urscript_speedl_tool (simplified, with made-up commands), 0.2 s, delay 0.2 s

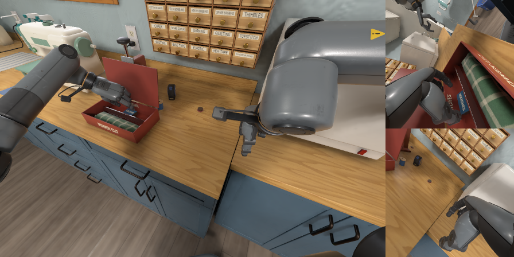R 137 302 259, 0 100 0, 27 0 96, 33, tips 16 12 124, 27 80 125, 6 44 75, -13 40 67. L -287 388 530, 19 89 41, -96 8 28, 39, tips 17 -9 123, 27 -84 125, 6 -44 75, -13 -40 66. Base. Head -8 45. Camera 1333, 0 71 71, 100 0 0

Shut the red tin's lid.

right: speedl(in_tool([0.000, 0.000, 0.000, 0.00, 0.00, 0.00]), a=5)
right: rq_move(168)
right: set_thumb([0.000, 0.000, 0.000])
right: set_index([0.000, 0.000, 0.000])
right: set_middle([0.000, 0.000, 0.000])
right: set_ring([0.000, 0.000, 0.000])
left: speedl(in_tool([-0.007, -0.003, -0.110, -0.12, 0.07, -0.69]), a=5)
left: rq_move(153)
left: set_thumb([0.000, 0.000, 0.000])
left: set_index([0.000, 0.000, 0.000])
left: set_middle([0.000, 0.000, 0.000])
left: set_ring([0.000, 0.000, 0.000])
set_base([0.000, 0.000, 0.00])
set_head([0.00, 0.00])
